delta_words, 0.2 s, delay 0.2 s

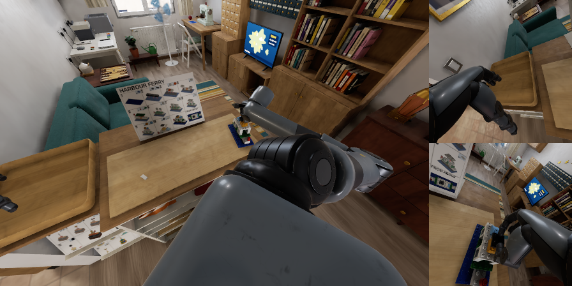R 155 504 580, -2 100 1, -1 -1 100, 7, tips 17 29 108, 25 60 109, 6 45 66, -13 42 59. L -519 346 125, 0 100 0, 85 0 -53, 96, tips 17 13 122, 29 -106 123, 6 -107 125, -18 -107 121. Base. Head -58 51. Camera 658, 0 78 63, 100 0 0

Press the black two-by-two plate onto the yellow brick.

R right 9 down 12 tipaway 0 close 7t501504499i500496498m500499500r500499500 L left 1 away 1 B500500500
